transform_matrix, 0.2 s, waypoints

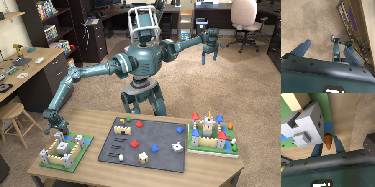R 124 -720 42, -21 23 -95, -74 -68 0, 36. L 358 341 315, 0 1 -100, 0 -100 -1, 110. Base. Camera 1262 -794 1006, -71 42 -57, 54 84 -5
right matrix: 0.643 -0.736 -0.209 0.124 -0.701 -0.676 0.227 -0.720 -0.308 0.000 -0.951 0.042; gripper: 0.036
left matrix: 1.000 0.005 0.003 0.358 0.005 -1.000 0.005 0.341 0.003 -0.005 -1.000 0.315; gripper: 0.110
base: 0.000 0.000 0.000

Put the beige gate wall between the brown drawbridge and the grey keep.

right matrix: 0.651 -0.731 -0.208 0.123 -0.692 -0.683 0.233 -0.719 -0.312 -0.008 -0.950 0.082
left matrix: 1.000 0.005 0.003 0.358 0.005 -1.000 0.005 0.342 0.003 -0.005 -1.000 0.315
